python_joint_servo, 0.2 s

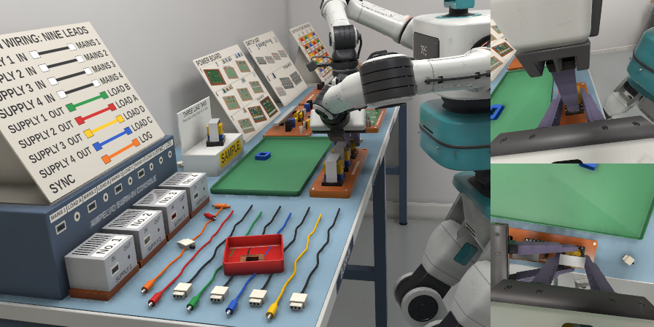R joints 119 32 -109 127 -71 74 -74, 320 -99 64, 0 0 -100, -30 -95 0, 59. L joints 95 32 -109 113 -45 30 -59, 321 -93 58, -25 -78 -57, -95 31 1, 41. Torso joints 299. Base. Camera 546 1383 466, 3 -96 -29, -100 -1 -8
right.servo_j([2.084, 0.553, -1.905, 2.213, -1.240, 1.283, -1.297])
right.gripper.move(0.059)
left.servo_j([1.662, 0.557, -1.898, 1.980, -0.784, 0.529, -1.029])
left.gripper.move(0.041)
torso.move(0.299)
base.move(0.000, 0.000, 0.000)

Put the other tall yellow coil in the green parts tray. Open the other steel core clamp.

right.servo_j([2.087, 0.555, -1.901, 2.212, -1.235, 1.287, -1.298])
right.gripper.move(0.049)
left.servo_j([1.657, 0.557, -1.900, 1.979, -0.786, 0.527, -1.031])
left.gripper.move(0.031)
